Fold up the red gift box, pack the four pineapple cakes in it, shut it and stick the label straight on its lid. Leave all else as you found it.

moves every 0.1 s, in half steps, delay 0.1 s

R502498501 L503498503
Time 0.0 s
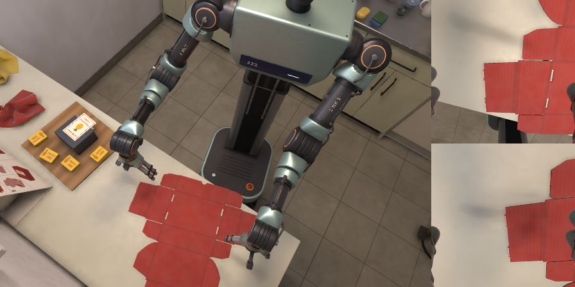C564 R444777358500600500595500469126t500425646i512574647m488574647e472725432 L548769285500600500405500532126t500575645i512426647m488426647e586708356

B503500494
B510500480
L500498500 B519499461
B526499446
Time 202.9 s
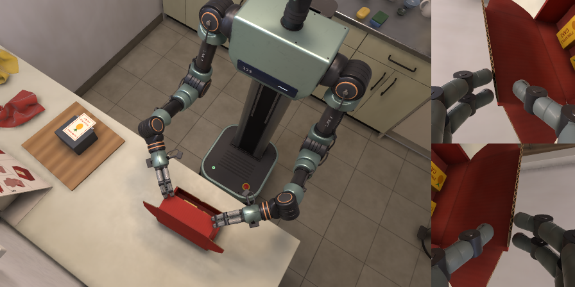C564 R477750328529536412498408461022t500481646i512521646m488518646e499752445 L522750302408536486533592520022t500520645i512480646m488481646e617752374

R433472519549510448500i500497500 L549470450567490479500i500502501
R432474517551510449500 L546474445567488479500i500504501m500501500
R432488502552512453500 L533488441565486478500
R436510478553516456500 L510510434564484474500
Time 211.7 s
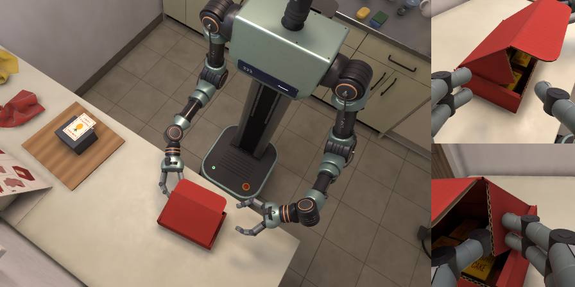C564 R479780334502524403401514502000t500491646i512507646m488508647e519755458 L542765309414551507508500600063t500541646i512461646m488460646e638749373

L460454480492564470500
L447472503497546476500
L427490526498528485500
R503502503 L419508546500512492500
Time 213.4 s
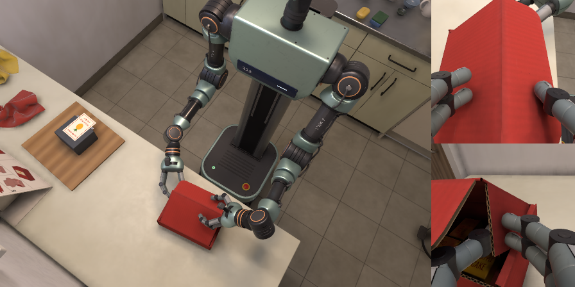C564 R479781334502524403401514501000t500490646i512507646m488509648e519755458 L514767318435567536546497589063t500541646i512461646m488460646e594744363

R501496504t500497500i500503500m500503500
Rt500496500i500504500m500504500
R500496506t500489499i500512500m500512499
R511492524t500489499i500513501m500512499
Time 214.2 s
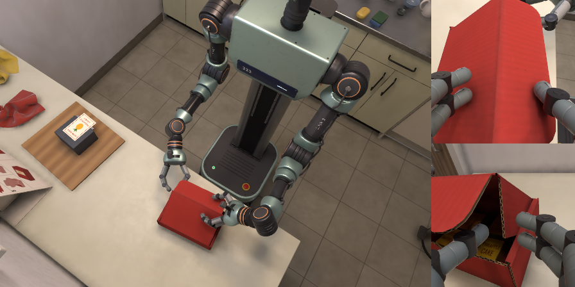C564 R481778342504526404401515501029t500476645i512521646m488523647e521754466 L516767319434567534543497590063t500540645i512461646m488460646e595745365

R422450503535482490500i500501500
R415456476541482489500
R425466450543484490500 Lt500500501
R455488421536486490500
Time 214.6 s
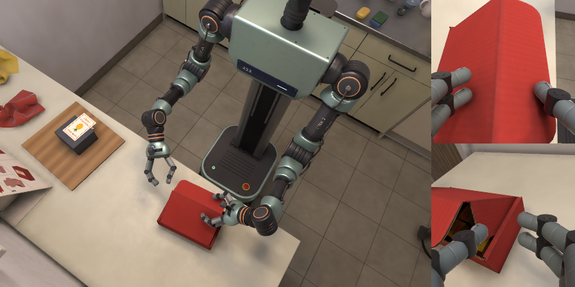C564 R468769343517547414403523494030t500476645i512522647m488523647e497752462 L515767319434567534543498590063t500541645i512461646m488460646e595745365

R482506400530490492500
R498518389527492494500
R501520394525492495500 Lt500499500
R502518404522492496500
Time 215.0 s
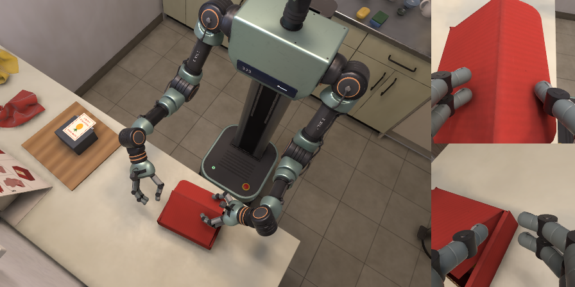C564 R461771324527564428405531492030t500476645i512523647m488523647e489746432 L515767319434567534543497590064t500541646i512461646m488460646e595745365

R504518418520494498500
R508520431515496498500
R526530443511498499500
R545542455506500500500
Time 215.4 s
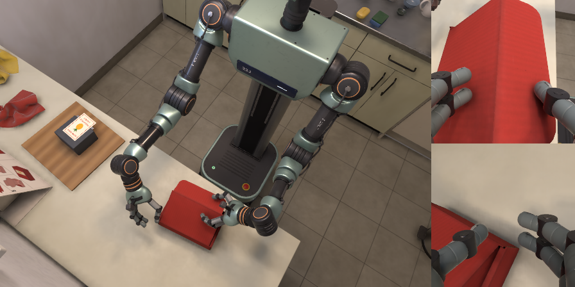C564 R462775306532573439407535492030t500476645i512523647m488523647e485731410 L515767319434567534543497590063t500541646i512461646m488460646e595746365

R560550468
R562548475
R552540487
R538530499
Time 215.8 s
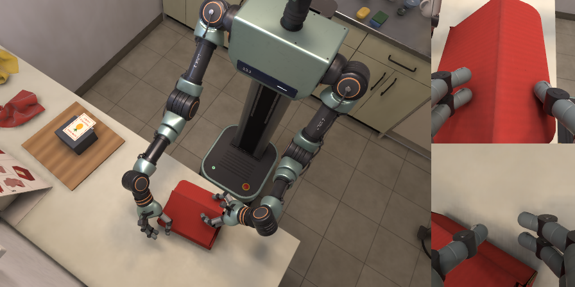C564 R472785298533574442407535492030t500476645i512523647m488523647e490726402 L516767319434567534543498590063t500541646i512461646m488460646e595746365

R524518511500500500500
R516510517
R506502514
R503500509
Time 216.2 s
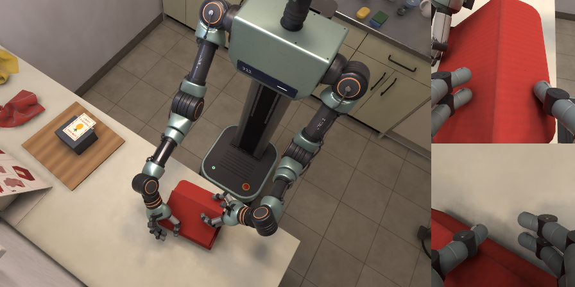C564 R478790299533574442407535492030t500476645i512523647m488523647e494729403 L516767319434567534543497590063t500541646i512461646m488460646e595746365

hold
hold
L501502502488500507500
L503508503473500513500
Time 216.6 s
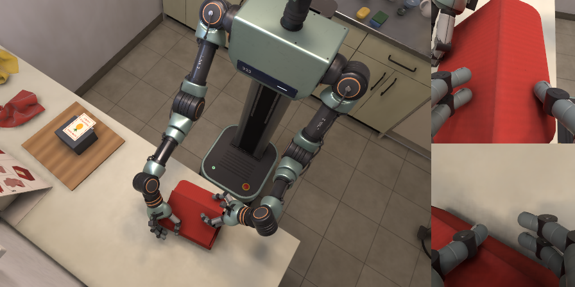C564 R478790299533574442407535493030t500476645i512523647m488523647e494730404 L516767319434567533543498590063t500541646i512461646m488460646e595746365

L504516501468500515500
L501522498471500514500
L495526490476500511500
L493526483485500508500
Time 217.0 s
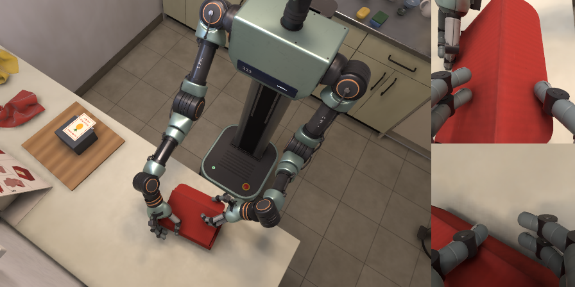C564 R478790300533574442407535493030t500476645i512523647m488523647e494730404 L515771318427565520543521588063t500541645i512461646m488460646e599749372

L490524478495500503500
L489522476501498498500
L490522478t500498500
L494524486t500497500
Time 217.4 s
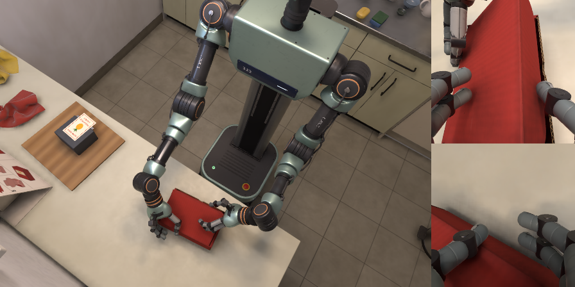C564 R478790299533574442407535493029t500476645i512523647m488523647e494730404 L513775314426565518542524588065t500542645i512461646m488460646e599749371

Rt500499501 L499520498498500501500
L503518505495500503500i500502500m500502500
Rt500498501 L507518512493500504500t500493500i500505500m500506500
L506518514493500504500t500491499i500507500m500509500
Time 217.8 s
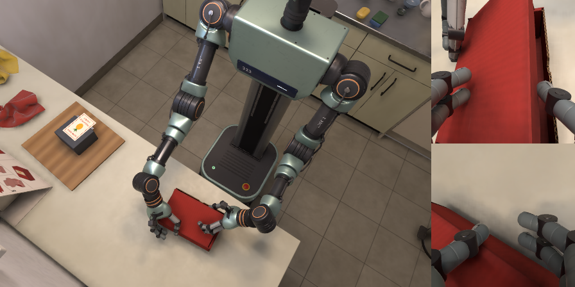C564 R478790300533574442407535493029t500477646i512523647m488523647e494730404 L513779313425564516542527587066t500542645i512461646m488459646e599748370

L505514512496500501500
Lt500495500i500502500m500509500
Rt500497500 Lt500498500i500499500m500508500
Lt500499500i500497500m500507500
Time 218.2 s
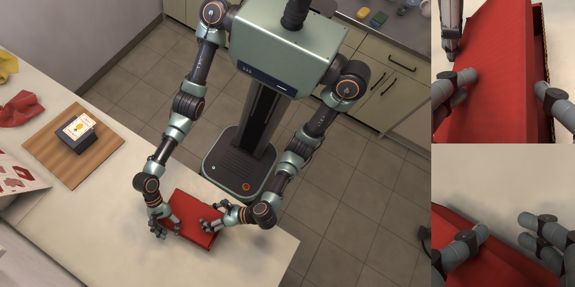C564 R478790300533574442407535493029t500477646i512523647m488523647e494730404 L514780314424564513541532586062t500540645i512467646m488456646e600750374

Lt500499500i500497500
Lt500499500i500497500m500506500
hold
Lt500496500i500501500m500508500
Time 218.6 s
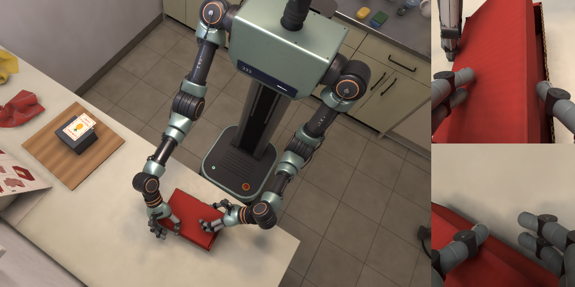C564 R478790299533574442407535493029t500476645i512523647m488523647e494730404 L514781314424564513541531586066t500542646i512464646m488456646e600750374

Rt500497501 Lt500494500i500502500m500511500
L501504504504500499500i500503500m500510500
L505508506512502495500t500498500i500501500m500503500
L508512509519506491500t500502500i500498500m500499500
Rt500497500 L509514511522506488500t500503500i500495500m500498500
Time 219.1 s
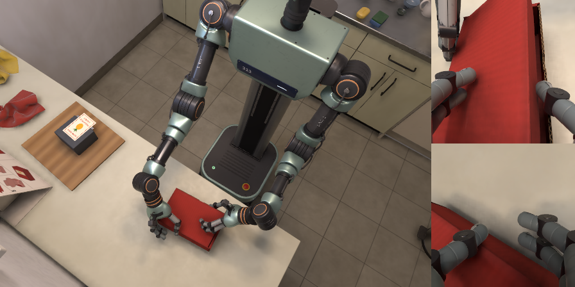C564 R478790300533574442407535493030t500476646i512523647m488523647e494730404 L514781315425564516542528586065t500542646i512465646m488454646e600750373

R502498501 L509516511522502488500t500504500i500494500m500498500
R496496493500502500500 L507516511522500488500t500505500i500494500m500498500
R493492483 L505518510522500488500t500508500i500487500m500493501
R486486477500504500500t500501500 L504510507m500494501
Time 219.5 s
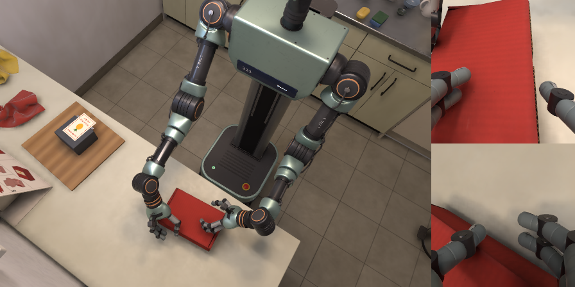C564 R478790298533574441407536493032t500474646i512523647m488523647e493729403 L515784317430566527546513588076t500547646i512459646m488449646e599748369

R479478479500504500500t500502500 L503506505507500496500m500494501
R466454496
R454428513499502502500
R447414523t500501500 Lm500496500
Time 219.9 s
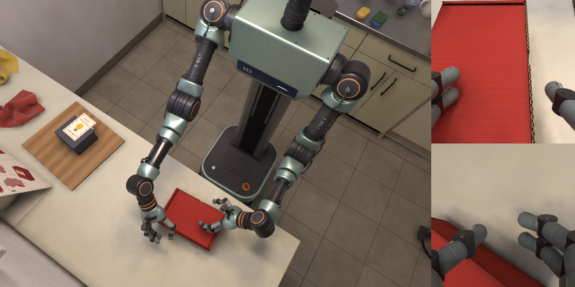C564 R472783295531574441407536495030t500475646i512523647m488523647e490723399 L516784317431566529546508588088t500552646i512449646m488446647e598747368

R452420521
R469448513
R490480505
Lm500497499
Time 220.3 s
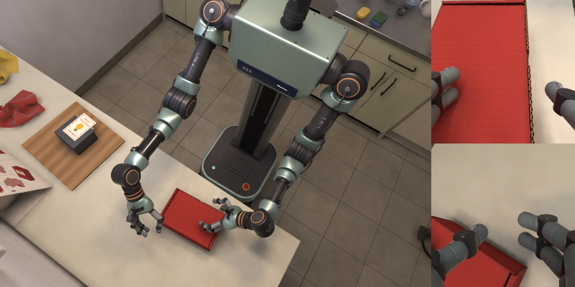C564 R464770299531574441406535496030t500476645i512523647m488523647e486725403 L516784317431567529546508589088t500552646i512449646m488445647e598747368

hold
R498498506498498501500 L502496501t500497499i500505500m500501499
R481498534491490516500t500504499i500497499m500497499 L509468499t500489499i500513500m500511500
R465498567482480532500t500502500i500498500m500498500 L515436492501500498500m500513500
R459496586477474541500t500504499i500497499m500496499 L517424486492506500500t500492500i500512500m500513500
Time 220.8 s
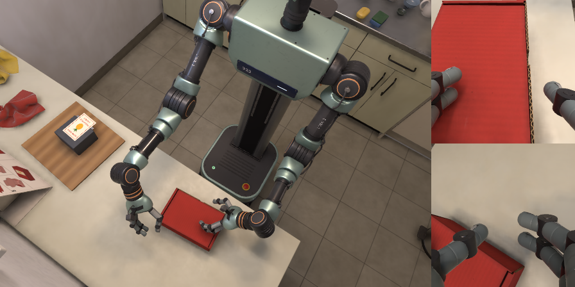C564 R462770301529574440405531492029t500476645i512522646m488522647e486728405 L516783317432567530546507589082t500549645i512453646m488447646e599747367

R458494590475474542500t500499500i500501500m500501500 L515432477481510500500t500496500i500512500m500512500
R456498589475474542500t500499500i500500501m500501500 L509456465468518503500t500497500i500512500m500512500
R457500585475474542500 L503482457458522502500t500495500i500512500m500512500
R456498583476474543500 L500494452451524502500t500489500i500512500m500512500
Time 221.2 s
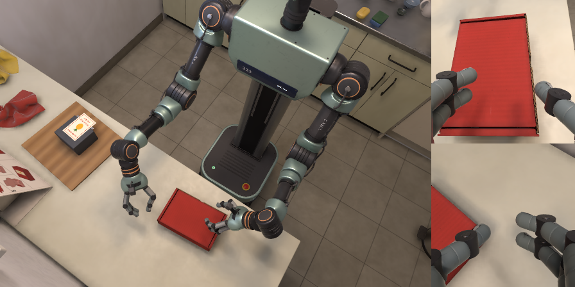C564 R453770319519570432404499472026t500478645i512521646m488521646e486741424 L519770312433570525552519584059t500541645i512468647m488462646e599746363

R455498585477474541500 L499496454451526502500t500488500i500511500m500512500
R455498587475474540500 L502494453451526504500t500488500i500505500m500512500
R457498585475474540500 L501494454451524502500t500488500i500504500m500506500
R457498585475474542500 L501494454451524502500t500490500m500505500
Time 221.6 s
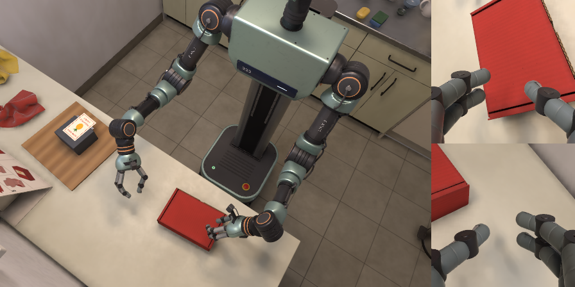C564 R443769336512563423416465458026t500478645i512521647m488521646e480745446 L519769301435575513565545561034t500529645i512480647m488476646e598744360

R455498587475474542500 L502494453451526504500t500496500m500503500
R455500585475474540500 L502496453451524504500m500501500
R455498585476474543500 L502496453449524501500t500496499i500504499m500504499
R457498581477476541500 L503496457453524502500t500498500i500501500m500501500
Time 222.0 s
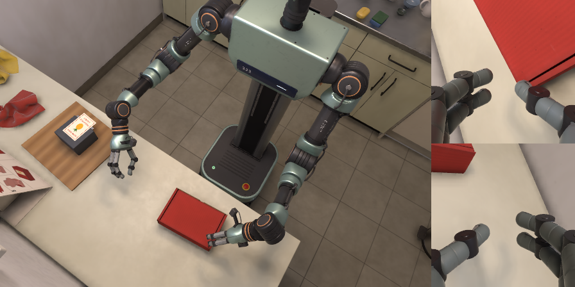C564 R434769353510552415440435453026t500478645i512521647m488521646e472740469 L519768291434575497572563530023t500521645i512482647m488481646e598743358

R459500579475476540500 L503496457455522503500t500496499i500503499m500503499
R459500579475474540500 L502498471470514501500t500500501i500499501m500500501
R460498578478476539500 L503498490487506500500
R471496554483484528500
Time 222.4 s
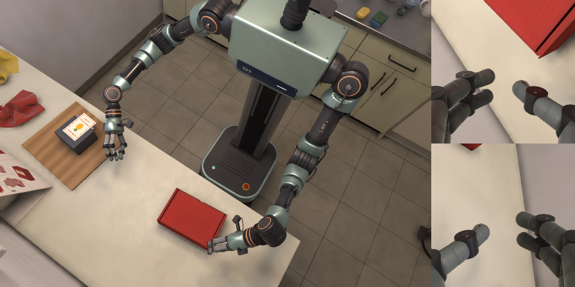C564 R425769370512540409470414458026t500478645i512521647m488521646e466731485 L519768282432572486573568499018t500518645i512484646m488483646e599743357

R489496524 L504498501i500499500
hold
hold
hold
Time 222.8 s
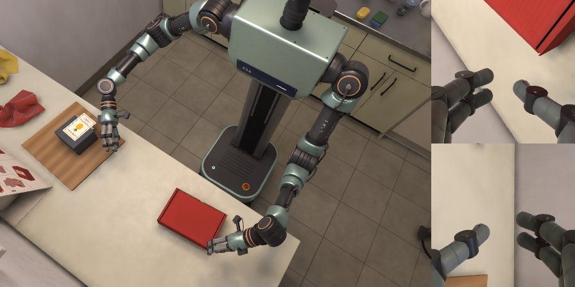C564 R421769377514535407484409463026t500478645i512521647m488521646e464727488 L519768282432572485573568498020t500519646i512482647m488482647e599743357

hold
R504496501
hold
hold
